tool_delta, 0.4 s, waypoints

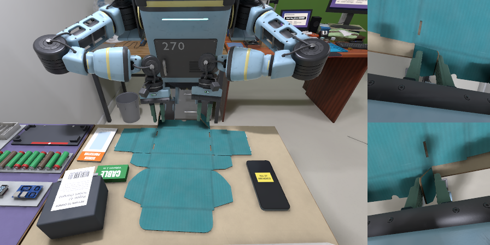R -105 459 612, 7 97 -23, -100 8 4, 22. L 71 453 604, -10 92 -39, -99 -9 6, 25. Base. Camera 1293, -1 62 79, 100 1 0

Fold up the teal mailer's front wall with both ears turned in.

R491514508491506498496 L491480510509509504488 B500500500
